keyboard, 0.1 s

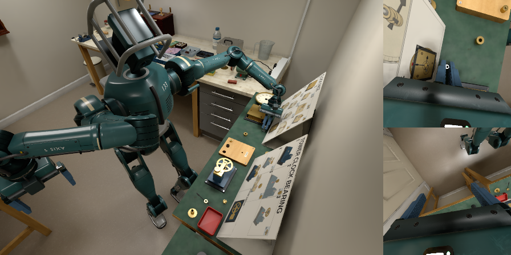R -420 519 265, 0 100 0, 72 0 69, 110. L 383 785 782, -25 88 -40, -84 1 55, 8. Base. Camera 1671, -2 71 71, 100 3 0

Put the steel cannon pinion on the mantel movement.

L> r5 x8
